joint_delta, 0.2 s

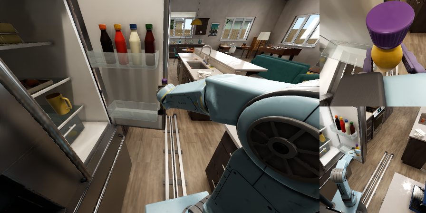R joints -15 -3 -2 121 64 -13 -54, 550 79 353, 92 4 -38, 5 -100 1, 50. Torso joints 541. Base. Head -10 35. Camera 27 169 632, 81 -14 -57, -17 -98 0

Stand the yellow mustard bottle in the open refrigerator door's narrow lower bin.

R484547530451534484480498 B500500500
